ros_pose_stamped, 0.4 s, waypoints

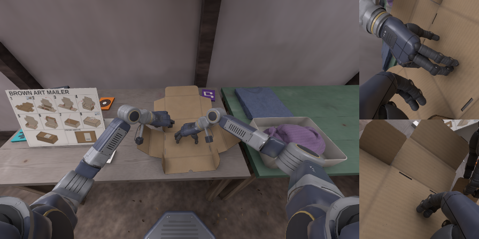R 491 -39 16, 1 2 -100, 11 99 2, 85, tips 15 -4 124, 24 96 125, 7 97 125, -10 40 66, -21 39 60. L 551 84 84, 50 3 -86, -6 100 -1, 34, tips 14 -22 124, 23 -71 126, 7 -71 125, -10 -41 62, -21 -39 58. Base. Head 0 48. Camera 108 1 623, 67 0 -74, 0 -100 0
right_pose: {position: {x: 0.4914, y: -0.0391, z: 0.0163}, orientation: {x: 0.054, y: 0.998, z: 0.009, w: 0.002}}
right_gripper: {position: 0.0855}
right_thumb: {thumb_x: 0.0148, thumb_y: -0.0039, thumb_z: 0.1241}
right_index: {index_x: 0.0241, index_y: 0.0965, index_z: 0.1252}
right_middle: {middle_x: 0.0066, middle_y: 0.0967, middle_z: 0.1251}
right_ring: {ring_x: -0.0098, ring_y: 0.0402, ring_z: 0.0659}
right_little: {little_x: -0.0211, little_y: 0.0394, little_z: 0.0598}
left_pose: {position: {x: 0.5506, y: 0.0838, z: 0.0839}, orientation: {x: -0.031, y: 0.965, z: 0.005, w: 0.260}}
left_gripper: {position: 0.0339}
left_thumb: {thumb_x: 0.0144, thumb_y: -0.0221, thumb_z: 0.1243}
left_index: {index_x: 0.0235, index_y: -0.0713, index_z: 0.1255}
left_middle: {middle_x: 0.0069, middle_y: -0.0707, middle_z: 0.1248}
left_ring: {ring_x: -0.0098, ring_y: -0.0411, ring_z: 0.0623}
left_little: {little_x: -0.0212, little_y: -0.0395, little_z: 0.0575}
base: {forward: 0.0000, left: 0.0000, turn_left: 0.000}
head: {pan: 0.000, tilt: 0.839}

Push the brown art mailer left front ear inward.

right_pose: {position: {x: 0.4891, y: -0.0445, z: 0.0002}, orientation: {x: 0.057, y: 0.998, z: -0.003, w: -0.003}}
right_gripper: {position: 0.0706}
right_thumb: {thumb_x: 0.0138, thumb_y: 0.0111, thumb_z: 0.1261}
right_index: {index_x: 0.0237, index_y: 0.0962, index_z: 0.1252}
right_middle: {middle_x: 0.0060, middle_y: 0.0832, middle_z: 0.1263}
right_ring: {ring_x: -0.0099, ring_y: 0.0404, ring_z: 0.0650}
right_little: {little_x: -0.0217, little_y: 0.0391, little_z: 0.0591}
left_pose: {position: {x: 0.5206, y: 0.0838, z: 0.1239}, orientation: {x: -0.031, y: 0.964, z: 0.005, w: 0.263}}
left_thumb: {thumb_x: 0.0145, thumb_y: -0.0212, thumb_z: 0.1237}
left_index: {index_x: 0.0234, index_y: -0.0715, index_z: 0.1255}
left_middle: {middle_x: 0.0065, middle_y: -0.0702, middle_z: 0.1248}
left_ring: {ring_x: -0.0098, ring_y: -0.0411, ring_z: 0.0655}
left_little: {little_x: -0.0212, little_y: -0.0393, little_z: 0.0590}
base: {forward: 0.0000, left: 0.0000, turn_left: -0.001}
head: {pan: -0.002, tilt: 0.838}
